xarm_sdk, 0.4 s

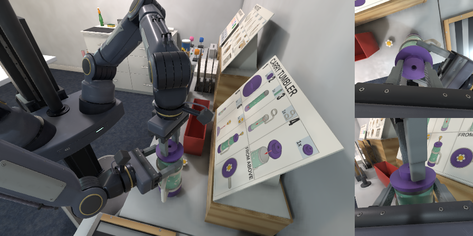R 555 78 990, 26 96 -13, 97 -26 0, 73. L 556 80 1032, 0 0 -100, 5 -100 0, 42. Base. Camera 744 -155 1388, -44 63 -64, 80 60 3
right.set_servo_cartesian([554.7, 78.1, 990.2, 179.7, -82.2, 75.2])
right.set_gripper_position(567)
left.set_servo_cartesian([556.0, 80.0, 1032.0, 179.9, -0.1, 3.0])
left.set_gripper_position(324)
base.move(0.0, 0.0, 0.0)

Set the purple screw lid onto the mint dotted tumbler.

right.set_servo_cartesian([555.0, 78.6, 989.5, 181.2, -82.1, 73.7])
right.set_gripper_position(491)
left.set_servo_cartesian([556.1, 80.1, 1031.2, 180.0, 0.4, -6.1])
left.set_gripper_position(447)
base.move(0.1, 0.1, 0.0)
